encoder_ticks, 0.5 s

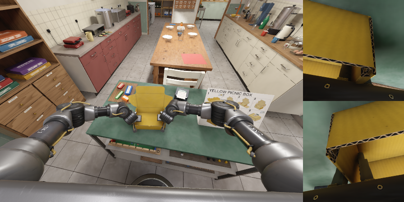R joints 64 12 -100 79 -53 -47 145, 574 -80 35, 47 0 -88, 0 100 0, 20. L joints 60 22 -97 83 -45 -48 134, 574 145 20, 48 0 -88, 0 100 0, 9. Torso joints 840. Base. Head 2 49. Camera 125 2 754, 66 2 -75, 3 -100 0
2771,2186,915,2945,1444,1517,3703,20,2727,2299,947,2998,1533,1498,3574,9,840,0,0,2048,2070,2600

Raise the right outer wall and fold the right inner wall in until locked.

2773,2191,890,2953,1475,1502,3703,0,2723,2300,935,3000,1562,1487,3560,0,840,0,0,2048,2070,2600
